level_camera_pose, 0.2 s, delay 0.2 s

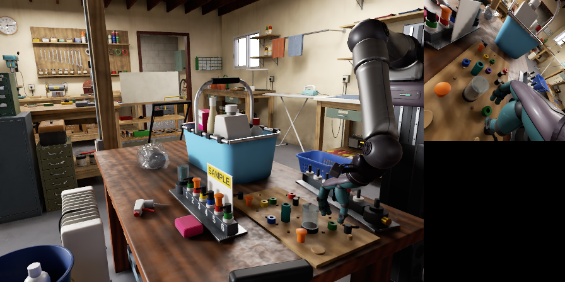R 324 383 720, 0 100 0, -35 0 94, 36, tips 15 21 124, 24 72 125, 6 72 126, -10 40 66, -22 39 59. Base. Camera 435, -1 22 97, 100 3 0
R581596430500600500465500594036t500500500i500500500m500500500r500500500l500500500 B500500500

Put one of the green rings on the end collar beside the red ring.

R581598430500600500465500594027t500505500i500497500m500497499r500500499
